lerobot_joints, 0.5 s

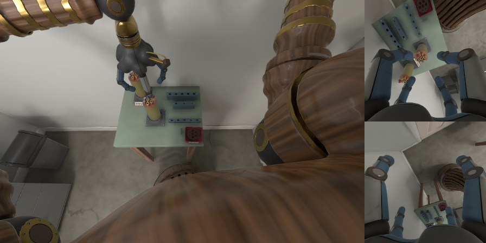R joints 30 107 84 116 72 88 -57, 108 -751 427, 0 0 -100, 0 100 0, 195, tips 0 -110 179, 109 0 179, 0 109 179, -109 0 179. L joints 25 98 -83 121 -79 92 -84, 494 -28 385, 0 0 -100, -100 1 0, 90, tips 0 54 179, 55 0 178, 0 -55 178, -54 0 179. Torso joints 461. Base. Camera 93 -26 823, 40 -16 -90, -37 -93 0
{"right_j1.pos": 30.1, "right_j2.pos": 107.5, "right_j3.pos": 84.0, "right_j4.pos": 116.2, "right_j5.pos": 71.8, "right_j6.pos": 87.6, "right_j7.pos": -56.9, "right_grip.pos": 100, "right_thumb_x.pos": 0.0, "right_thumb_y.pos": -109.6, "right_thumb_z.pos": 178.9, "right_index_x.pos": 109.4, "right_index_y.pos": 0.0, "right_index_z.pos": 179.0, "right_middle_x.pos": 0.0, "right_middle_y.pos": 109.4, "right_middle_z.pos": 179.0, "right_ring_x.pos": -109.4, "right_ring_y.pos": 0.0, "right_ring_z.pos": 179.0, "left_j1.pos": 24.8, "left_j2.pos": 98.4, "left_j3.pos": -82.8, "left_j4.pos": 121.1, "left_j5.pos": -79.4, "left_j6.pos": 91.8, "left_j7.pos": -83.9, "left_grip.pos": 46, "left_thumb_x.pos": 0.0, "left_thumb_y.pos": 54.5, "left_thumb_z.pos": 178.8, "left_index_x.pos": 55.1, "left_index_y.pos": -0.1, "left_index_z.pos": 178.4, "left_middle_x.pos": 0.3, "left_middle_y.pos": -55.0, "left_middle_z.pos": 178.4, "left_ring_x.pos": -54.2, "left_ring_y.pos": 0.3, "left_ring_z.pos": 178.6, "t1.pos": 460.5, "forward.pos": 0.0, "left.pos": 0.0, "turn_left.pos": 0.0}

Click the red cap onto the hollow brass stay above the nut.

{"right_j1.pos": 30.1, "right_j2.pos": 107.5, "right_j3.pos": 84.0, "right_j4.pos": 116.3, "right_j5.pos": 71.8, "right_j6.pos": 87.6, "right_j7.pos": -56.9, "right_grip.pos": 100, "right_thumb_x.pos": 0.0, "right_thumb_y.pos": -109.6, "right_thumb_z.pos": 178.9, "right_index_x.pos": 109.4, "right_index_y.pos": 0.0, "right_index_z.pos": 179.0, "right_middle_x.pos": 0.0, "right_middle_y.pos": 109.4, "right_middle_z.pos": 179.0, "right_ring_x.pos": -109.4, "right_ring_y.pos": 0.0, "right_ring_z.pos": 179.0, "left_j1.pos": 24.7, "left_j2.pos": 98.5, "left_j3.pos": -82.7, "left_j4.pos": 120.9, "left_j5.pos": -79.0, "left_j6.pos": 92.0, "left_j7.pos": -83.9, "left_grip.pos": 46, "left_thumb_x.pos": 0.0, "left_thumb_y.pos": 54.6, "left_thumb_z.pos": 178.8, "left_index_x.pos": 55.2, "left_index_y.pos": -0.2, "left_index_z.pos": 178.4, "left_middle_x.pos": 0.3, "left_middle_y.pos": -55.1, "left_middle_z.pos": 178.4, "left_ring_x.pos": -54.3, "left_ring_y.pos": 0.3, "left_ring_z.pos": 178.5, "t1.pos": 460.6, "forward.pos": 0.0, "left.pos": 0.1, "turn_left.pos": 0.0}
